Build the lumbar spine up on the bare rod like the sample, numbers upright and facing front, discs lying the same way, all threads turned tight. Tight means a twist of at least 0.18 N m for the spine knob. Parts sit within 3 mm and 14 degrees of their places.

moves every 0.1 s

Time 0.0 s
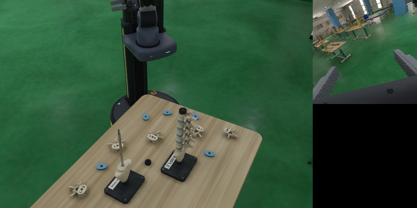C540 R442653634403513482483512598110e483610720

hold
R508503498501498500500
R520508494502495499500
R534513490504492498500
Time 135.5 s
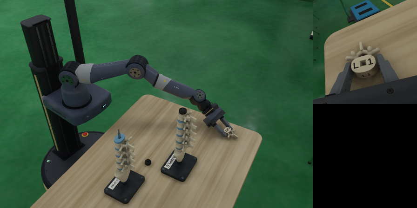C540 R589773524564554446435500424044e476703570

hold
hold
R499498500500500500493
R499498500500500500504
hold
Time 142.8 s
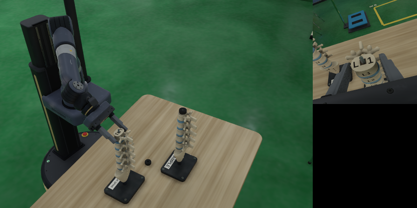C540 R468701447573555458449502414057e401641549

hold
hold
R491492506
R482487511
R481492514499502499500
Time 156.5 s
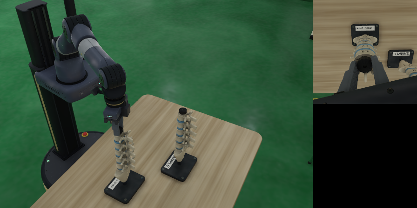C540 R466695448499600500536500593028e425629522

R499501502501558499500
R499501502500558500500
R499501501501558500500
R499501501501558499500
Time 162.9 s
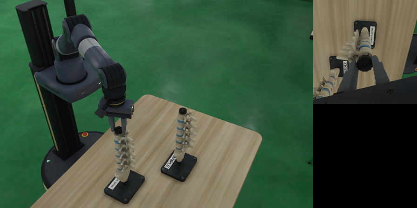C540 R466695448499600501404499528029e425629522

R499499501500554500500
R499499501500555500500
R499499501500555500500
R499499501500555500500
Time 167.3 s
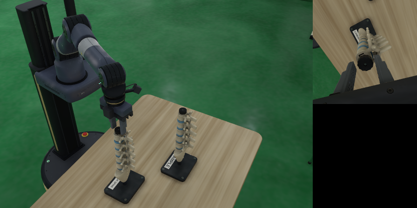C540 R466694448499600501583501444038e425629522

R500499500500446500500
R499499501500445500500
R499499501500445500500
R499499501500445500500
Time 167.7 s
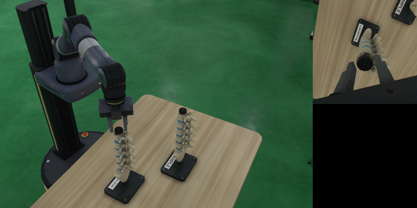C540 R466694448499600501597500523038e425629522

R499500501500446500500
R499499501500446500500
R499499501500445500500
R499499501500445500500
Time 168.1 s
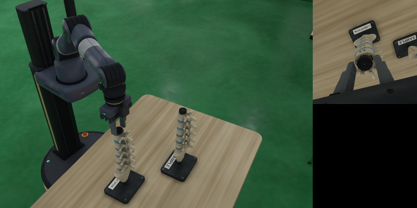C540 R466694448499600501549499587038e425630522

R499499501500446500500
R499499501499445500500
R499499501499446500500
R499499501500445500500
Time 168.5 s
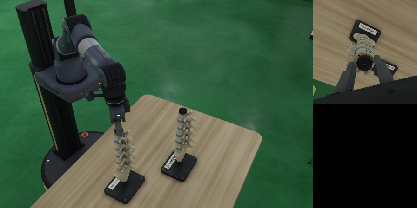C540 R466694448499600500470499595038e425629522

R500499501500445500500
R500499501500445500500
R499499501500446500500
R499501501500445500500
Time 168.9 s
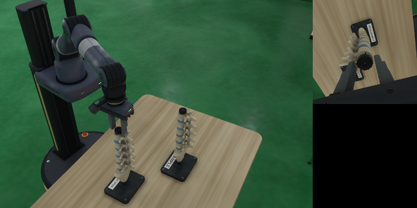C540 R466694448499600501409499542038e425630522

R499501501500447500500
R499501501500454500500
R499501501500465500484
R499501501500480499500
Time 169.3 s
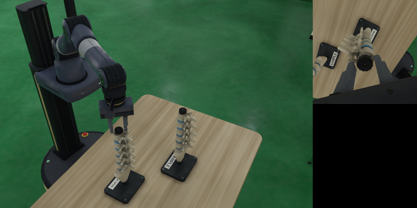C540 R466695448499600501403499476038e425630522

hold
hold
R499499501500503500500
R499499501500514500492
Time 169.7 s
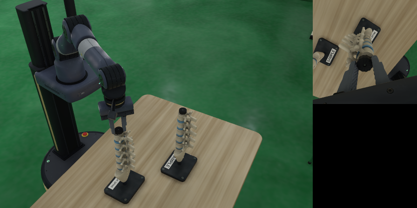C540 R466695448500600501404500472029e425630522

R499499501500527500500
R499499500500541500500
R499499500500550500500
R499499501500554500500
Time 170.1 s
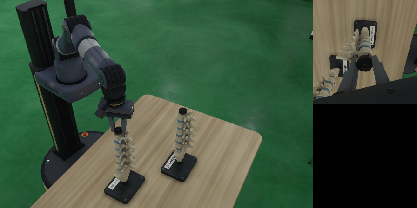C540 R466695448500600501404499528029e425630522

R499499501500555500500
R499499501500555500500
R499499501500554500500
R499499501500555500500
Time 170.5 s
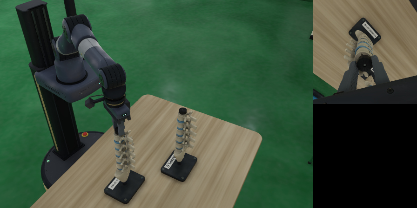C540 R466695448500600501455499589029e425629522

R498499501500555500500
R498499501500554500500
R498499501500554500500
R498499502501555500500
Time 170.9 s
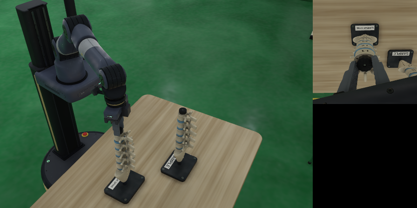C540 R467695448500600500535500594029e425629522

R498499502501555500500
R498499502500554500500
R499499502500555500500
R499499502501555500500
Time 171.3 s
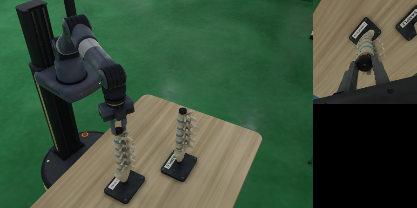C540 R466695448499600500593501537029e425629522

R499499502501554499500
R499499502500555499500
R499499502500555500500
R499499502500554500500
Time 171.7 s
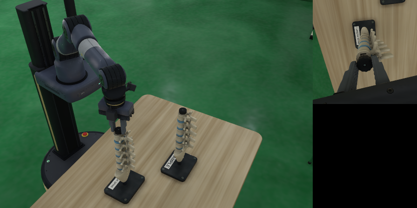C540 R466695448499600500590501457029e425630522

R500499502500554499500
R500499502500555499500
R500499502500555499500
R500499502500554499500
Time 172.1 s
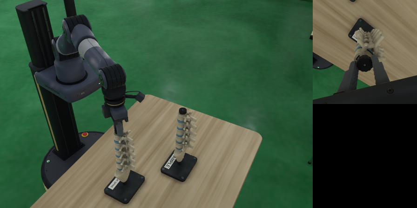C540 R466695448499600500530501405029e425629522

R500499502500555500500
R500499502500555500500
R500499501500553500500
R500499501500546500500
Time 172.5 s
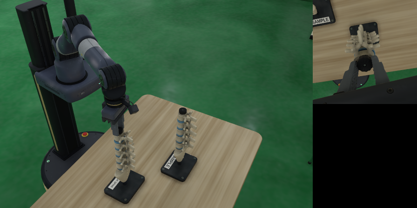C540 R466695448499600501451500413029e425630522

R500499501500535499500
R500499501500519499500
R500499501500506500500
hold
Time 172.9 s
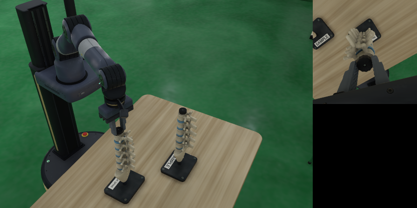C540 R466695448499600501425500433029e425630522

hold
R500499501500500500510
R500499501500500500509
hold
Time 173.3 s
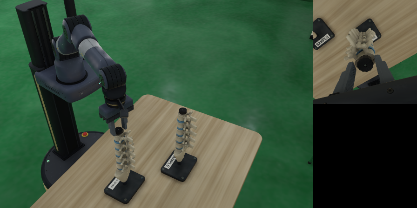C540 R466695448499600501425500434039e425630522

hold
R499498501500492500500
R499497501500479500500
R499496501500466500500
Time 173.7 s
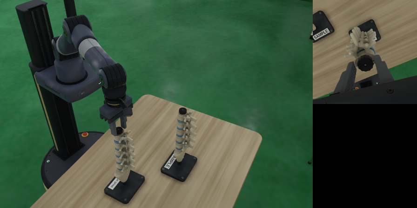C540 R466695448499600501441500419038e425630522

R499497501500454499500
R499498501500448499500
R498499501500446500500
R499499501499445500500
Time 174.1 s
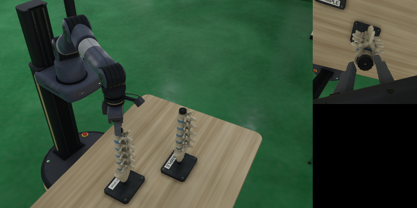C540 R466694448499600501515501401038e425630522

R499500501500445500500
R499499501500445500500
R499499500500445500500
R499499501500445500500
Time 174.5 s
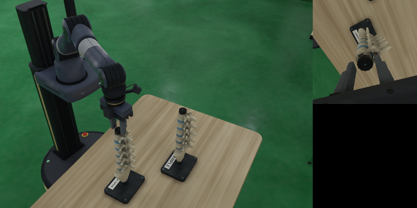C540 R466694448499600501583501444038e425630522

R499500501500445500500
R499499501500445500500
R499499501500446500500
R499499501500446500500
